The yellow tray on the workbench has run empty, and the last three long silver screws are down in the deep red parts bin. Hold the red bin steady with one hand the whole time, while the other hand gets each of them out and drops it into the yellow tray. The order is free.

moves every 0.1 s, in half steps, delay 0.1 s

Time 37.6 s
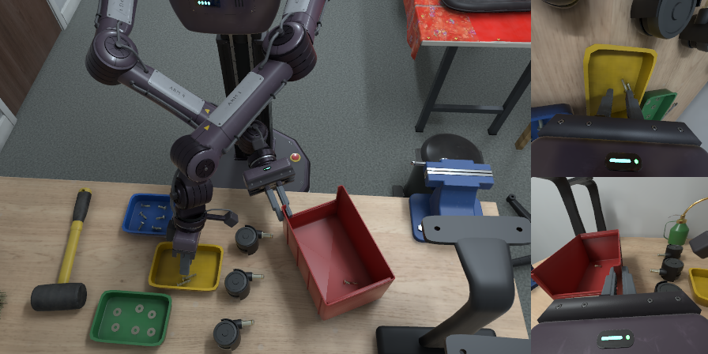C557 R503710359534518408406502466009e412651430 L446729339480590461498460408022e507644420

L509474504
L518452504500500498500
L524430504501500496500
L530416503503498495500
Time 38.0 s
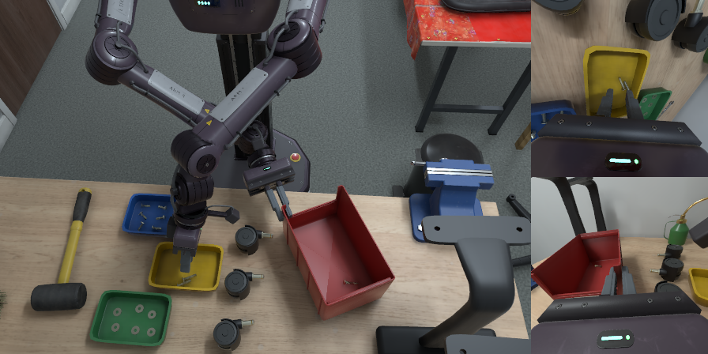C557 R503710359534518408406502466009e412651430 L447724339481590461498460408022e510640419

L540412503503498495500
L553416502504498493500e529450501
L567428503506498493500e530450503
L581444505506498493500e539464501
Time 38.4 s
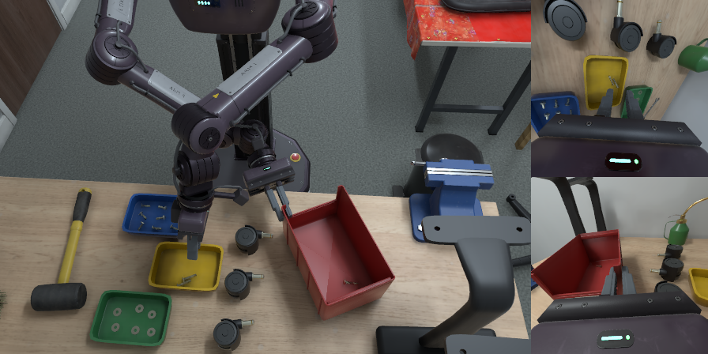C557 R503710359534518408406502466009e412651430 L456705339485592463497462408022e518629418

L592460503504498491500e547476503
L598476502504498491500e547482503
L601490505506498491500
L601494505506498491500
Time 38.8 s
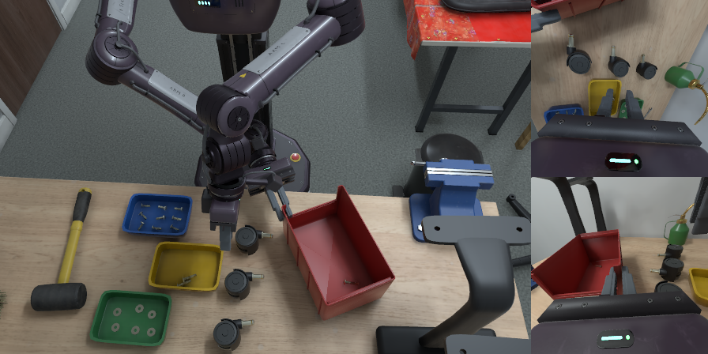C557 R503710359534518408406502466009e412651430 L476696339491594466497465406022e530621419

L600496505504498491500
L600494503504498491500
L600494503504498491500
L600494503504496491500
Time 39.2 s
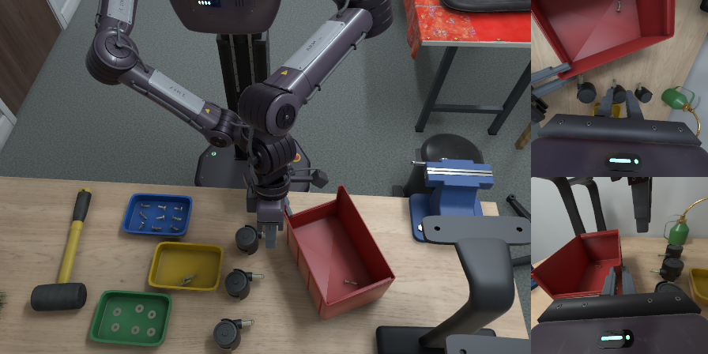C557 R503710359534518408406502466009e412651430 L498695339498595469496469405022e542620421

L600496505506496491500e524492510
L598500502506498491500
L597506500504498491500
L585526495
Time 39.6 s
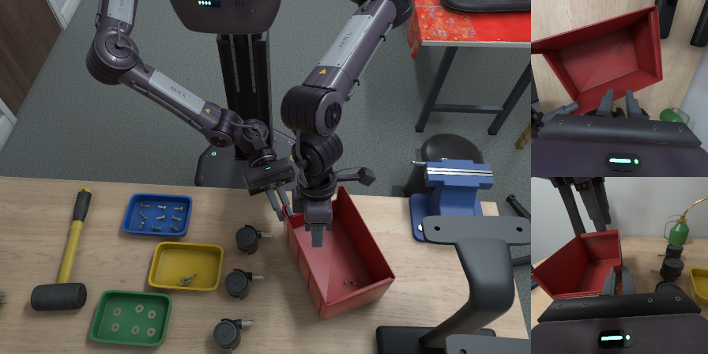C557 R503710359534518408406502466009e412651430 L521695339504596473496474404022e550618424

L568548489501498496500
L546552488501498496500
L520540492
L507524497
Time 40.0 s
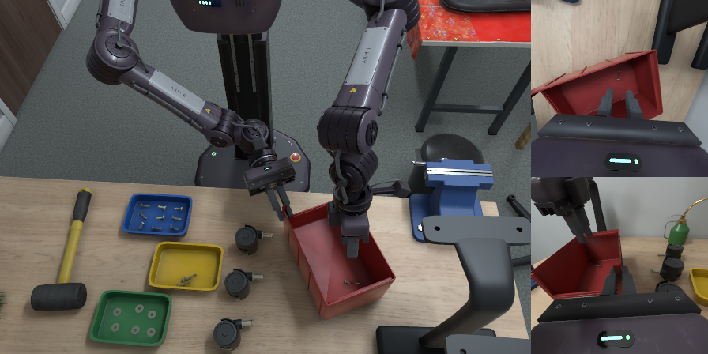C557 R503710359534518408406502466009e412651430 L537704337508597475496475403022e553623424

hold
hold
hold
hold
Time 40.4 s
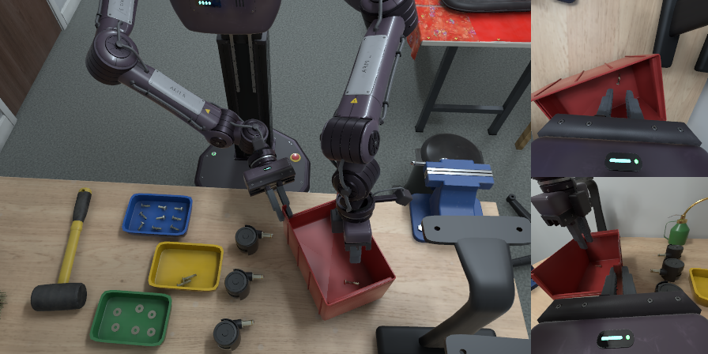C557 R503710359534518408406502466009e412651430 L538707336508596475496475403022e553625424

hold
L495498503
hold
L495498503
hold
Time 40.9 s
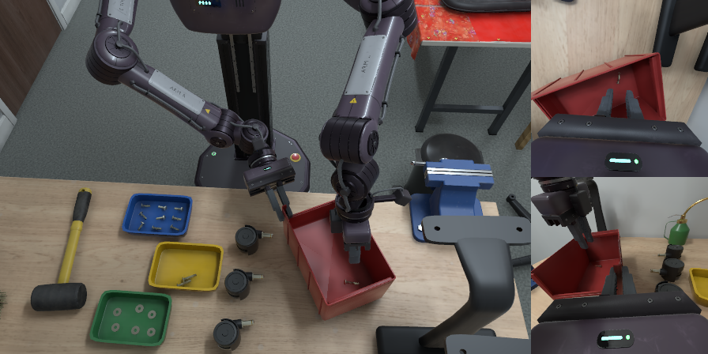C557 R503710359534518408406502466009e412651430 L537707336508596475496475403022e553625424

hold
L500514502500504500500
L501534496502506499500
L504558493502506499500
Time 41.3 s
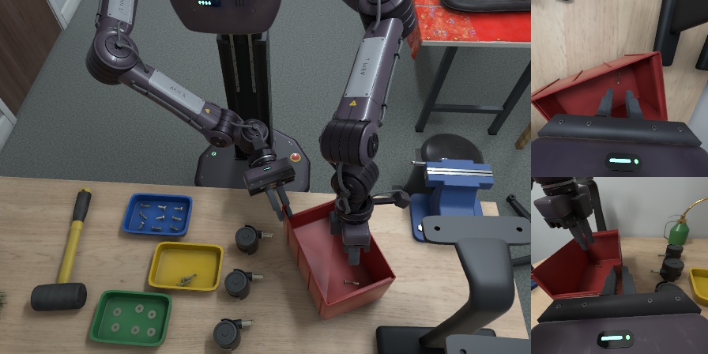C557 R503710359534518408406502466009e412651430 L537708335508596475495475403022e552625423

L503572486500506498500
L505574487500504498500
L503562488
L502544492
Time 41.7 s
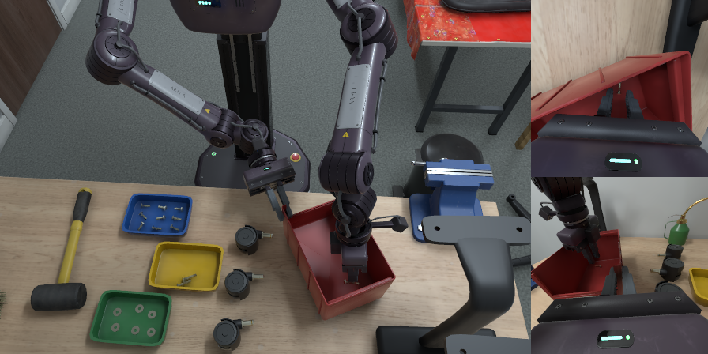C557 R503710359534518408406502466009e412651430 L539725332508597477491477403022e545635420

L501530496
L502522500
L501516504
L501508504
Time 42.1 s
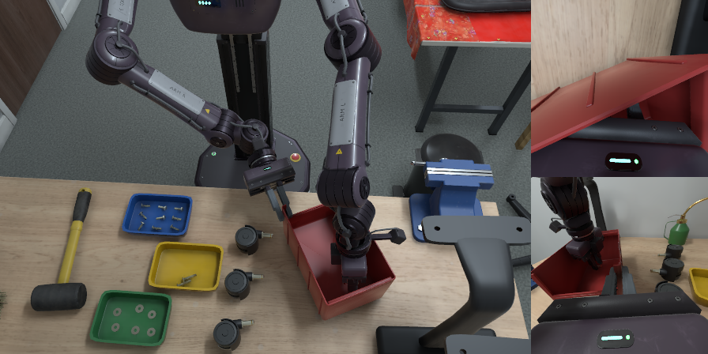C557 R503710359534518408406502466009e412651430 L539732330508597476491477403023e538642419

hold
L501506504500500500483
hold
L501506506499500498500
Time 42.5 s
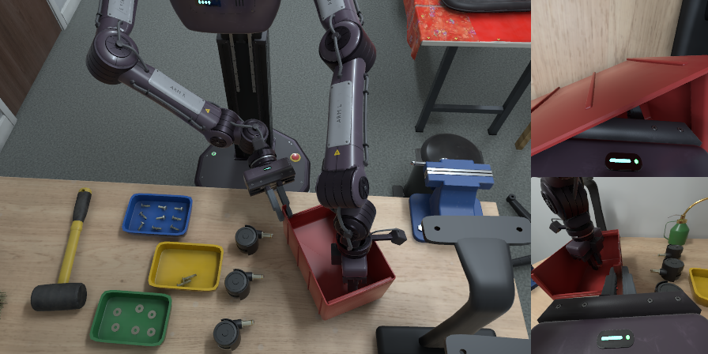C557 R503710359534518408406502466009e412651430 L539732330507597477491478403023e536644419

hold
hold
L503504503
L503492507
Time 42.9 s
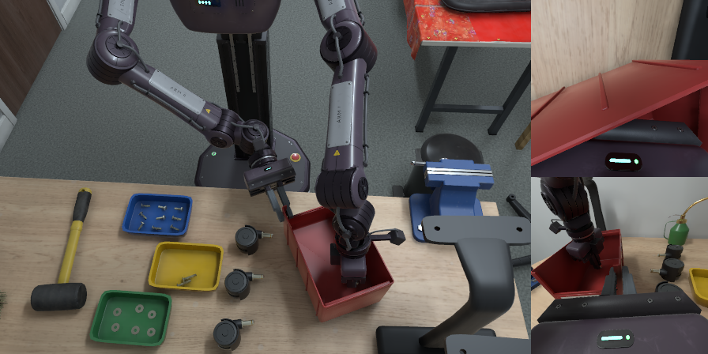C557 R503710359533518407406502467009e412652430 L539733330508597477491478403004e536644419

L500476510
L496448518
L492420525498500500496e547442509
L491404531e542434514
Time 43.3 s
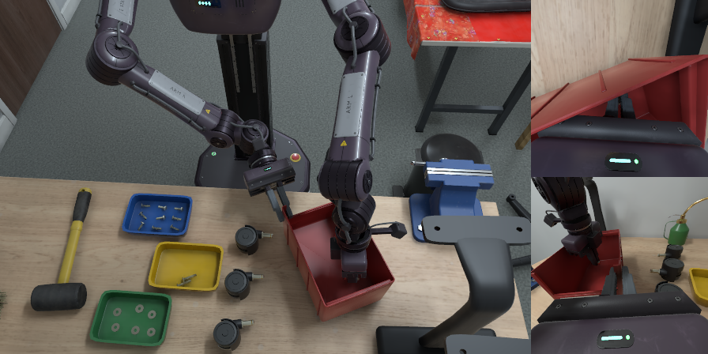C557 R503710359533518407406502466009e412651430 L539725331508597476491477403004e542638419

L490400533e528440513
L489400528502500500508
L490404526
L492422525
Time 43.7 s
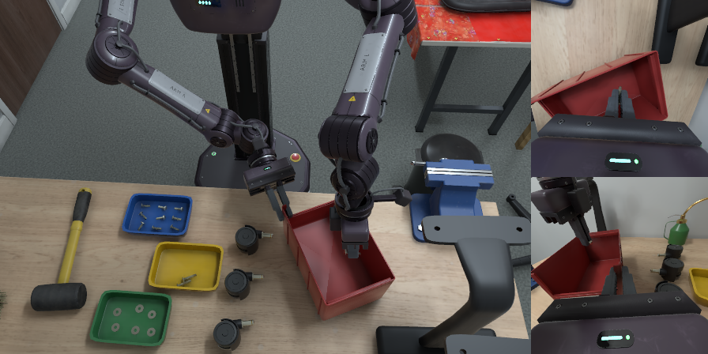C557 R503710359534518407406502466009e412651430 L537704337508597476491477403004e552624424

L494442517
L495466511
hold
hold
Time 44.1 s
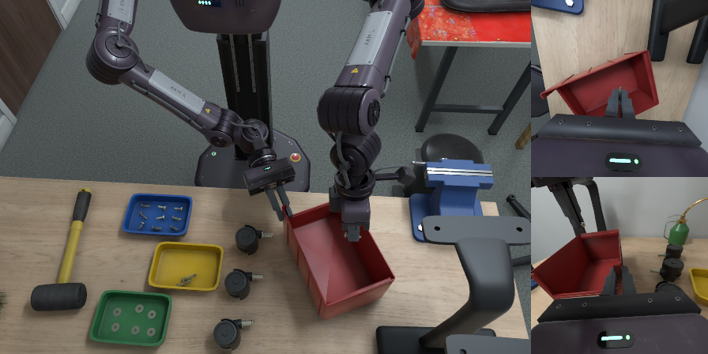C557 R503710359534518407406502466009e412651430 L536693340508597476491477403004e555618426

hold
hold
hold
L481498504498500501500
L460498503497498503500
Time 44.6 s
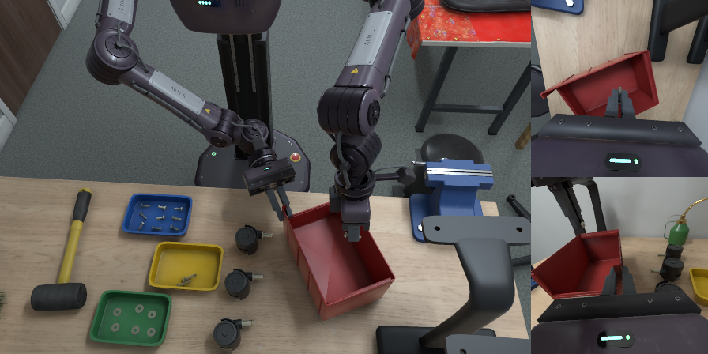C557 R503710359534518408406502466009e412651430 L536693340508597476491477403004e555618426

L436498503496496507500
L415498503496496509500
L404500504495496511500
L399506503493496513500e464506485
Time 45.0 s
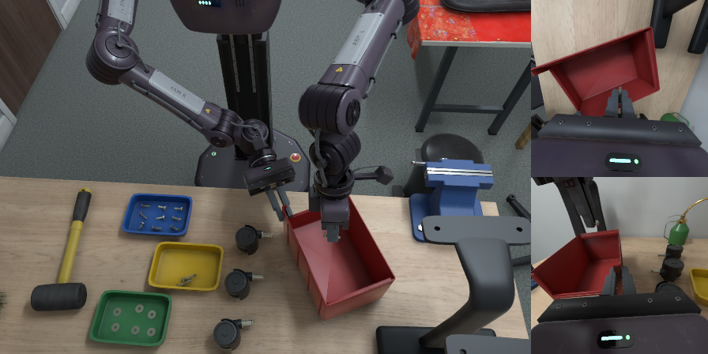C557 R503710359534518407406502466009e412651430 L526693340505597474494475403004e552618425

L399512503493496513500
L399514503493496513500
L401522501495496511500
L403528502495496511500
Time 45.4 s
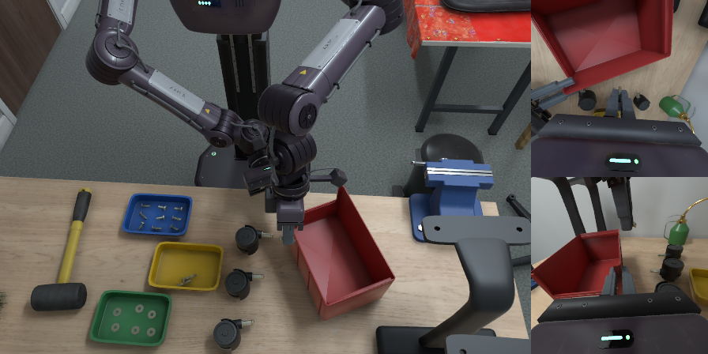C557 R503710359534518408406502466009e412651430 L501696339496595469500469405004e545620422

L403528502493496513500
L404530504493496513500
L404532504493496513500
L407532503495496511500
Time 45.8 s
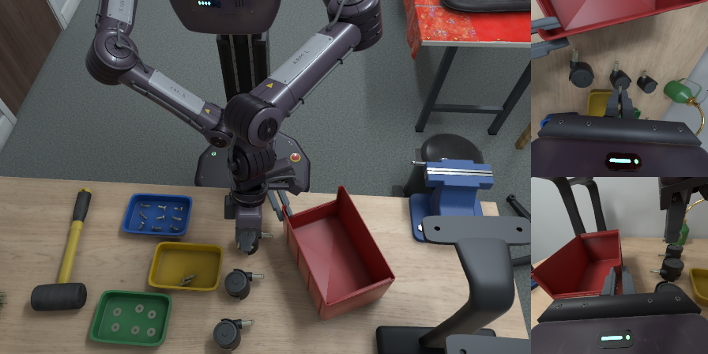C557 R503710359534518408406502466009e412651430 L480703339489593465506466406004e536626419

L415538503496496509500e436530493
L425544503494496509500e439530496
L439550504
L452552503497500503500
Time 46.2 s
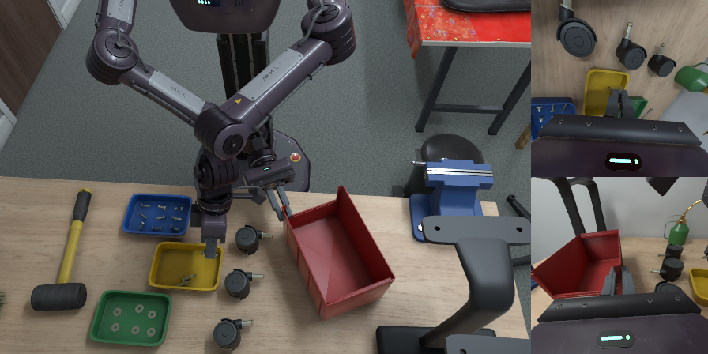C557 R503710359534518408406502466009e413651430 L461712339483591462512463408004e524632418

L463554502499500504500
L470556503
L478546505
L486532505498500500518
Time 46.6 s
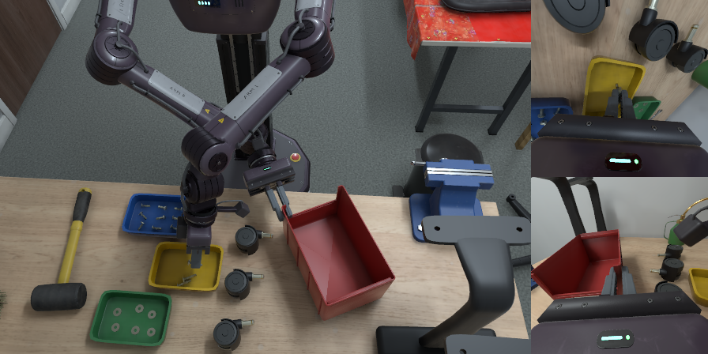C557 R503710359534518408406502466009e412651430 L452724339481590461513463408004e515641418

L495516505
hold
hold
hold
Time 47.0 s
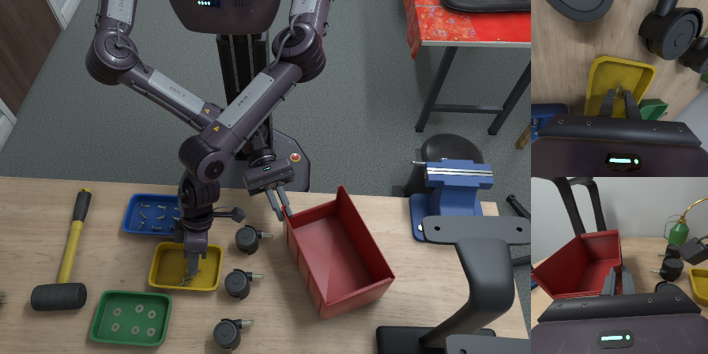C557 R503710359534518408406502466009e412651430 L450729339481590461513462408023e512644419

hold
hold
hold
L503498503
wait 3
R500498502500500498525 L501482504
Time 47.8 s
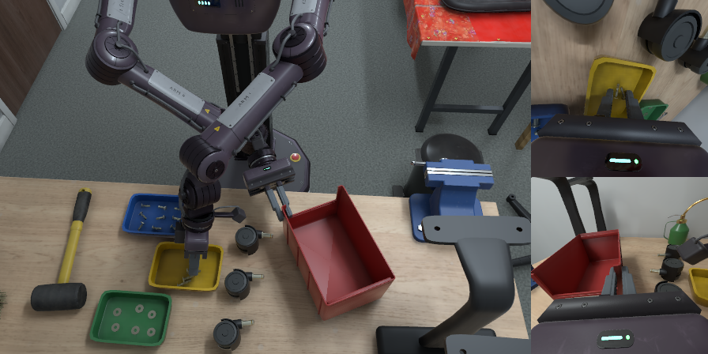C557 R503710359534518408406502466009e412651430 L450729339481590461513462408022e512644419

L501460504
L503436507
L504420511500500500512
L508410520
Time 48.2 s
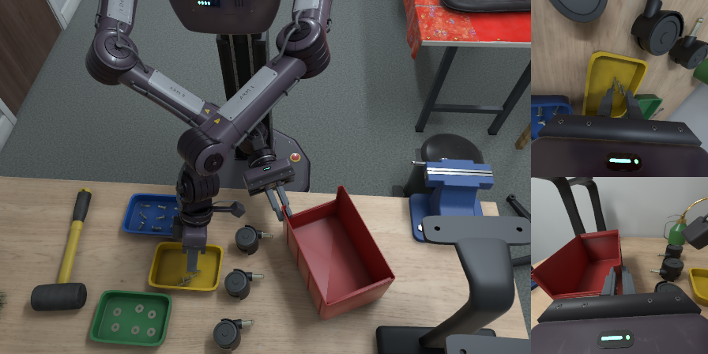C557 R503710359534518407406503466009e412651430 L450721339481590460513462408022e515640418

L514408530500500500530e533448498
L519416539e543446502
R499498506 L521428544500500500535e542458504
R494496517 L516448537e528478503
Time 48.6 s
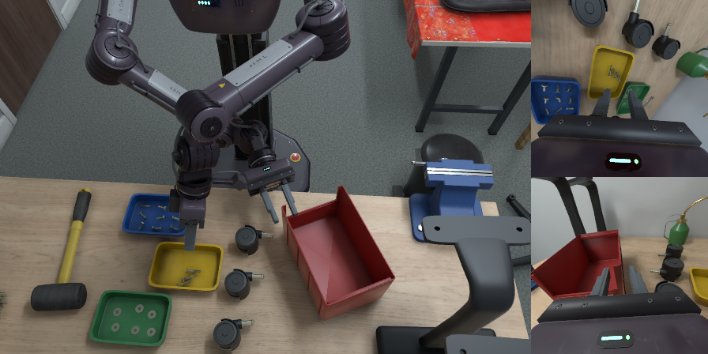C557 R503710359534518408406503466034e412651430 L453702345481590460513462408039e524628418

R489492528 L510466527e516488502
R481490547 L505486515
R471486563
R463484571
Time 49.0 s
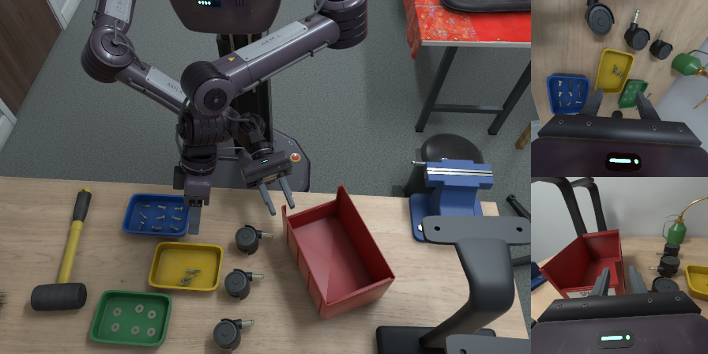C557 R501709365534518408406503466034e410649429 L456694350481590460513462408060e530624419

R458484574
R457484570
R461486563
R471490547
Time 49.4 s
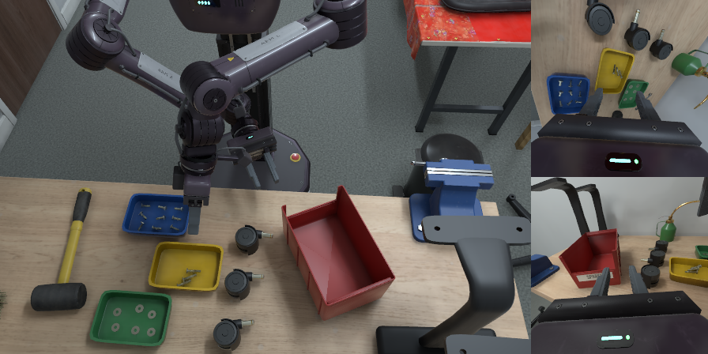C557 R493706379534518408406503466034e409638428 L456694350481590460513462408060e530624419

R481494528
R491496514
hold
hold
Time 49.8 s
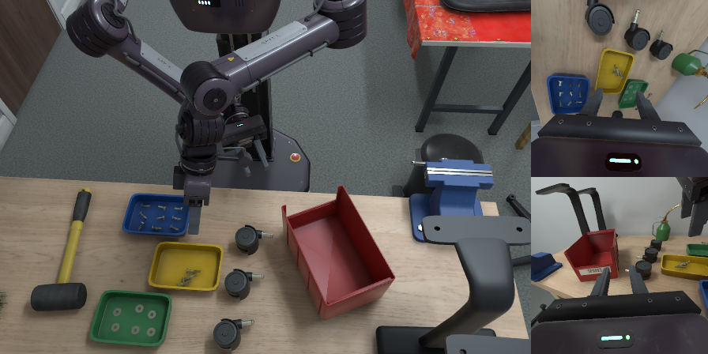C557 R488704387534518408406503466034e413631428 L456694350481590460513462408060e530624419

hold
R499498504
hold
hold
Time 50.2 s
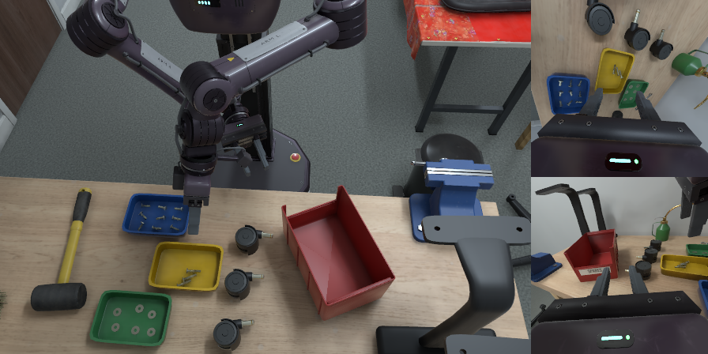C557 R488704387534518408406503466034e413631428 L456694350481590460513462408060e530624419

hold
hold
hold
hold
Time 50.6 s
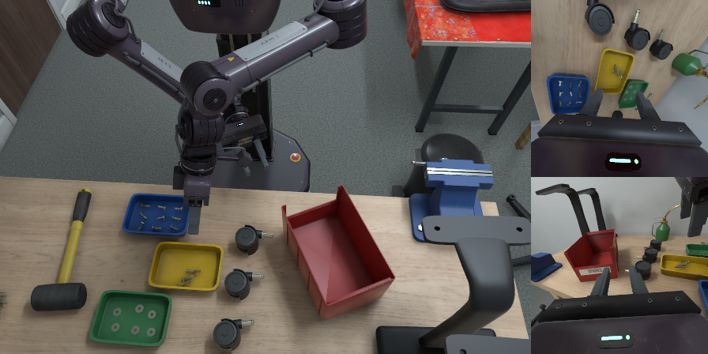C557 R487704387534518408406503466034e413631428 L456694350481590460513462408060e530624419

done
